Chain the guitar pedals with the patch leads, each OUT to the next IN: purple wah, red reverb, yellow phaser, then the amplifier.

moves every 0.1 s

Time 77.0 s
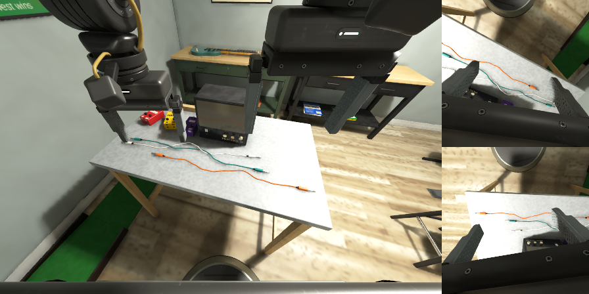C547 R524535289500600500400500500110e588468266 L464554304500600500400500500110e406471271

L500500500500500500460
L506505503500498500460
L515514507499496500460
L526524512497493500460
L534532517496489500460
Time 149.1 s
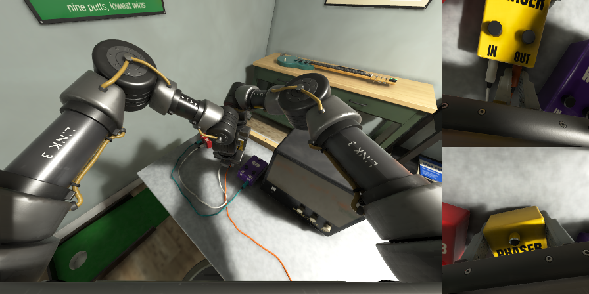C547 R518635376500600501591500459074e548544324 L510633347514594532592500460012e452529321

hold
R500501499499499500516
R500499499 L499500498499500500513
hold
hold
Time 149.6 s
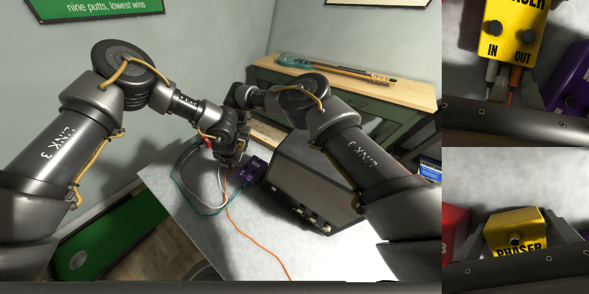C547 R518635376501600500592500460090e548544324 L510633347514594531591499460025e451529321

hold
R500497500 L500498499
R500485500 L499488495500501501500
R501471498 L497477490499503501507
R503460492500499500500 L496472480497508502500
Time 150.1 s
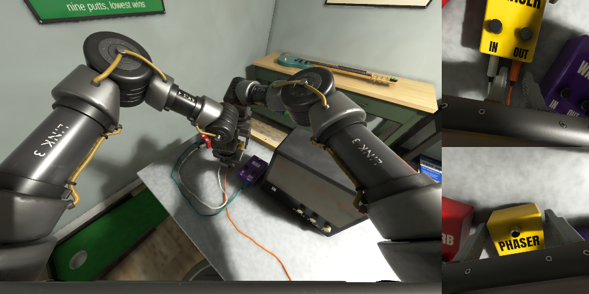C547 R518629375500600500592500460090e549540324 L509628344514594530591500458025e450525320

R506455486500497500500 L495473470494513503500
R509448483500496500500 L495476464492518505500
R511440482499495500470 L494478460491522506500
R512436482499495500500 L493478457490525508500e499474488
R511435482500494500500e516451481 L493477456491526509500
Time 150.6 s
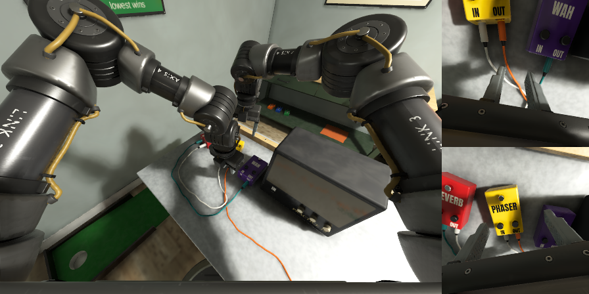C547 R522602368500600500594500467080e560519319 L506615326512598513572500431032e446512316

R510437482500494500500e511449476 L493478458492525509500
R509439481499495500500e507453475 L493479461493522509500
R506446480499496500500e505460476 L493481466495516507500
R503454479499496500500e504464475 L495485473497511505500
R499465477e504470477 L497492484498506503500
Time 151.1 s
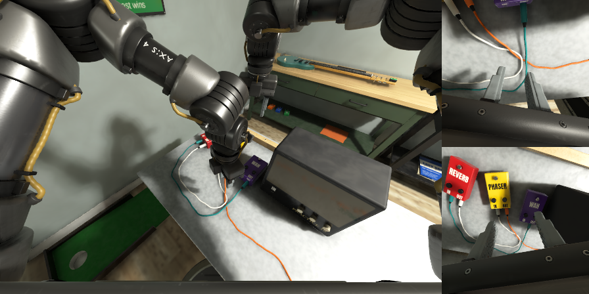C547 R526573358500600500597500475060e565496307 L503605308501600501545500411032e449501309

R496476477500498500500 L499497494
R496488485
R499496495
R500500500
hold
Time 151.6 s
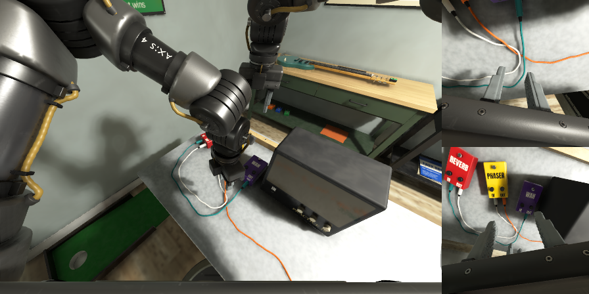C547 R525566351500600501597500477060e567490302 L503605306500600500543500410032e450500309

hold
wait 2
L500500499
hold
L500499499
hold
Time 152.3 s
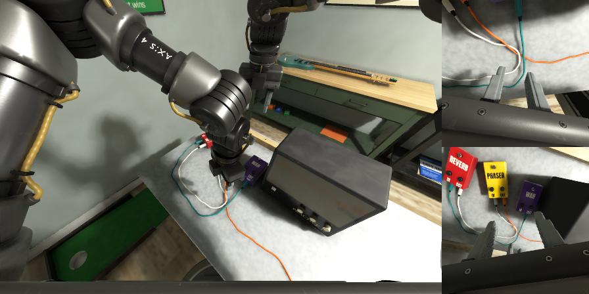C547 R525566351500600500597500477060e567490302 L503605306500600500543500410032e450500309

hold
hold
B498500496
B494500486
B487500471
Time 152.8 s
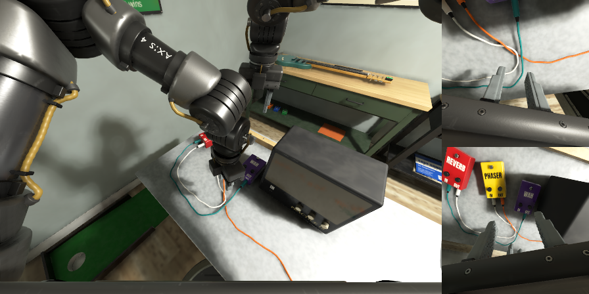C547 R525566351500600500597500477060e567490303 L503605306500600500543500410032e449500308

L502499498 B480501456
R503498496 L503499497 B475501443
R503498497 B470502433
R502499499500501500500 L501500499500501500500 B467502427
B466503424
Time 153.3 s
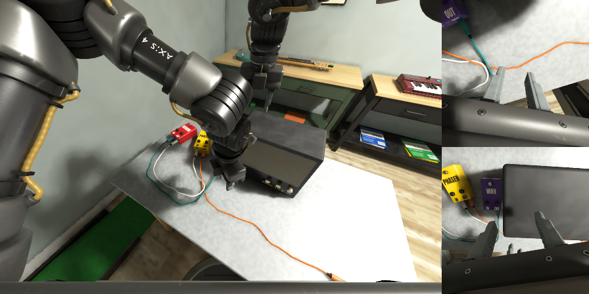C547 R526566351500600500597500476060e564490306 L503605306500600500543500410032e447500309

B466503425
B468503430
B471502438
B476502449
R497501501 L498500501 B482501462
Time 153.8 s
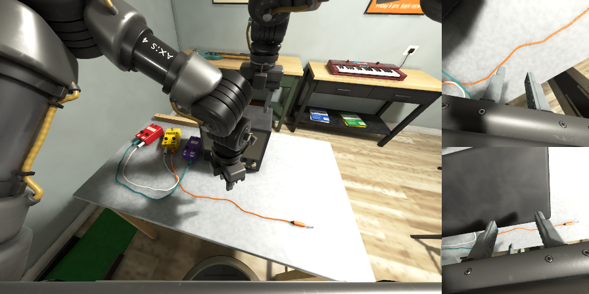C547 R525566351500600500597500476060e565490305 L503604306500600500543500409032e448500309

B488501476
R498501502 L498500501 B495501490
R497501502499499500500 L498501501500499500500
L498501502
hold
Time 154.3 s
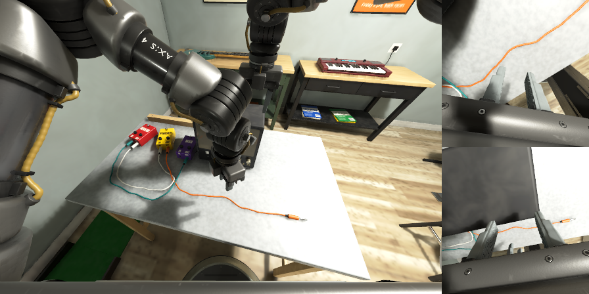C547 R525566351500600499597500477060e567490302 L503605306500600500543500410032e450500308

R501499499
hold
hold
L500500500
hold
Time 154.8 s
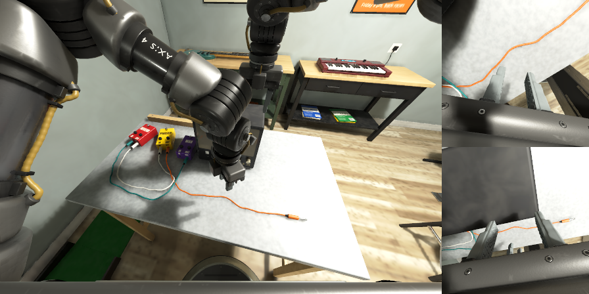C547 R525566351500600500597500477060e567490303 L503605306500600500543500410032e450500309

hold
hold
R491501507 L512509502502503497500 B500500500
R481503516 L525518505503507492500
R473506523 L535525506505512487500
R471506525 L542526505506516483500
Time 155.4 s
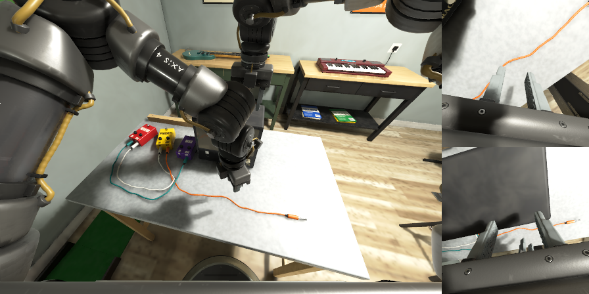C547 R519567357500600499597500477060e557493305 L511611308510599503535500406032e453506312

R472506523 L549525500506520479500
R475504520501499500500 L554523495505522476500e499540518
R480504517 L555519489503523475500e497544518
R484503514 L555515484501523475500e496548517
R491502509 L552510479499520477500
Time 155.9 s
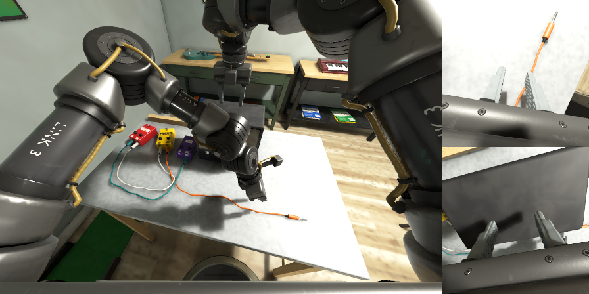C547 R507569367500600500598500478060e536502307 L538622304549587498497500400032e454527320

L547507476498517482500
R500499500 L542503475499512487500
L536501476499507492500
L529500479499503496500
L522499483
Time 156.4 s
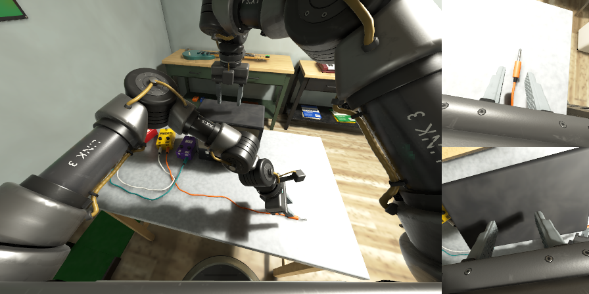C547 R506570368500600500598500478060e534503307 L558624293564576486478500402032e462541321

L512499491
L504500497
hold
hold
hold
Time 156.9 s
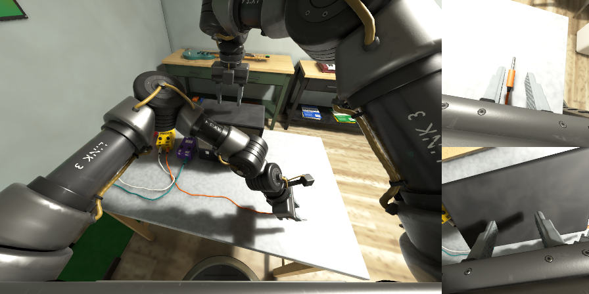C547 R506570368500600500598500478060e534503307 L562624290564576486478500402032e465542320

hold
R501507499 L499509501500502500500
R502514499 L499518501500503500500
R501517500 L499522501
R501514501 L500521500500501500500
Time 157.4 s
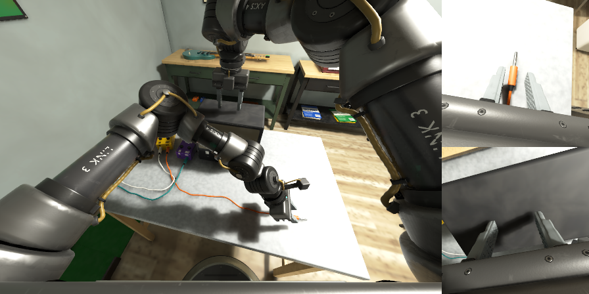C547 R506575367500600500597500478060e537504308 L561631290563576484476500403032e465547320

R500508500 L499517501e497521502
R499505499 L499512500500501500468e495519502
R499504499 L499506500e497511501
R500505500 L500502500
R501507500
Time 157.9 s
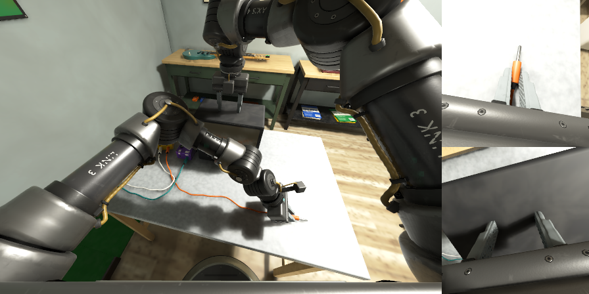C547 R506577368500600500598500478059e538505310 L561635291563576483475500403013e464553321

R501509500
R500510500
L500499501500499500500
L500488502500496500500
L496477505500492500500
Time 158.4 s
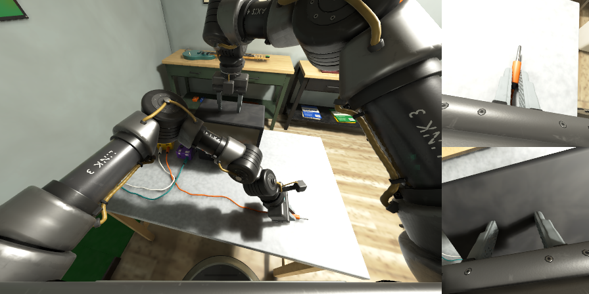C547 R506577368500600501598500478059e538506310 L561632291564576486478500402012e464552321

L484473514500487500500
L471477525500482500500
L459485534500476500500
L452494539500471500500
L449498539500469500500e468487504
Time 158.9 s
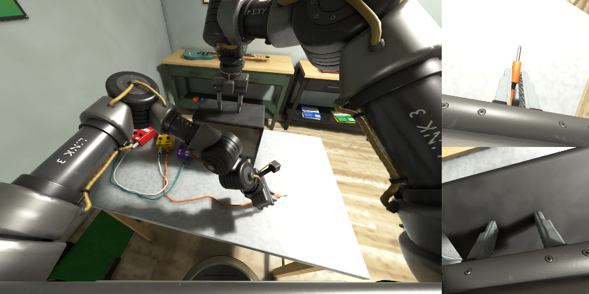C547 R507577368500600501598500478059e538506310 L542623306565575512518500402012e449543325

L447500536500467500500e477483501
L445501531500466500500
L444501527500466501500
L443501526500466501500
L442501525500466501500e523466490
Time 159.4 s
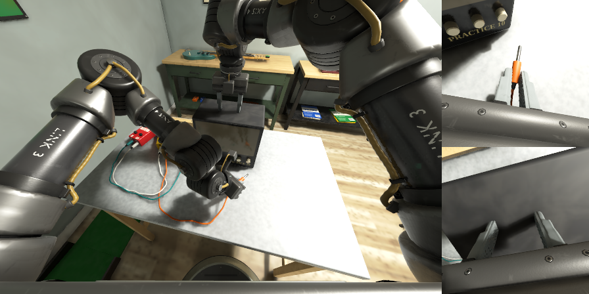C547 R506577368500600501598500478059e538506310 L513623320547575546570499429012e443533324

L442500524500468501500e527467488
L444500524500470501500e525472488
L448502522500474501500e517481491
L455503520500479501500e502494498
L462504518500485501500e486507504
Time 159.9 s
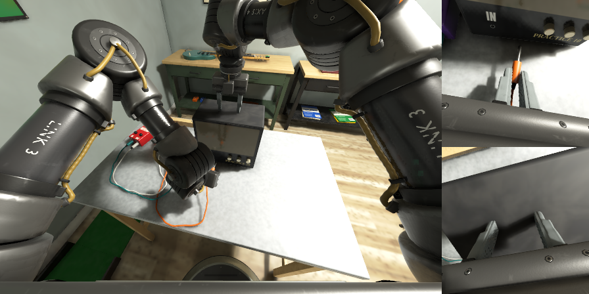C547 R506577368500600501598500478059e538506310 L487624331522575562594499467012e449523320

L469506517500488501500e481509506
L480508515500492501500e487509504
L491509513500494501500
L497506508
hold
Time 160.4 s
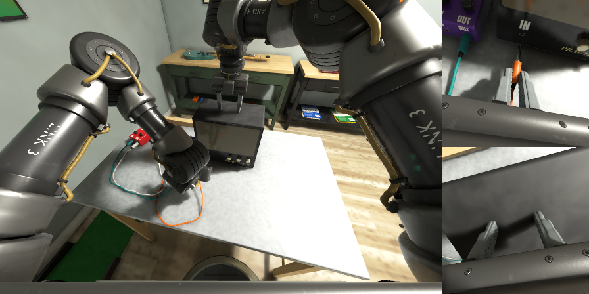C547 R506577368500600500598500478059e538506310 L480627336514575564597500478012e443527322

L500501501
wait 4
L501501502
hold
hold
hold
L501501505
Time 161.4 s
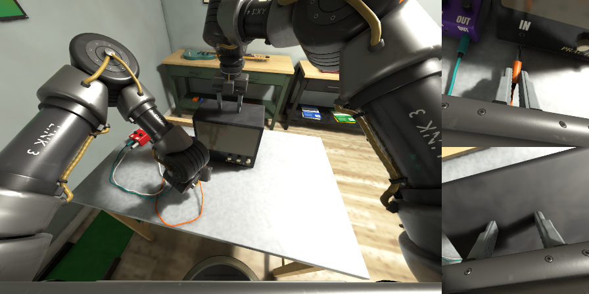C547 R506577368500600501598500478059e538506310 L480627336515575564597500477012e443527323

L502500509
L502500511
L502500511
L502500510
L502500509
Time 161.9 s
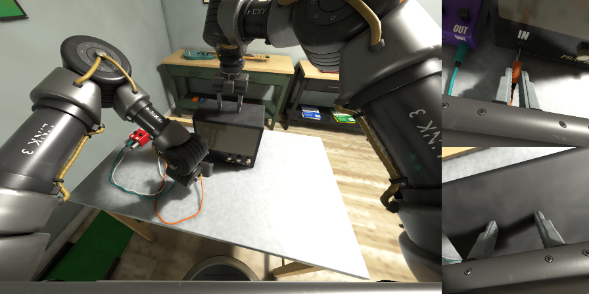C547 R506577368500600501598500478059e538506310 L481627341514575564597500477012e438528323

L502500508
L502501507
L501501505
hold
hold
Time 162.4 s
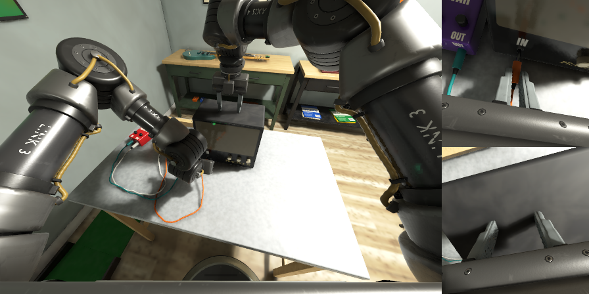C547 R506577368500600501598500478059e538506310 L482627344515575564597500477012e435529324

L500500501
hold
L501500504
L502500508
L503500512
L503499514
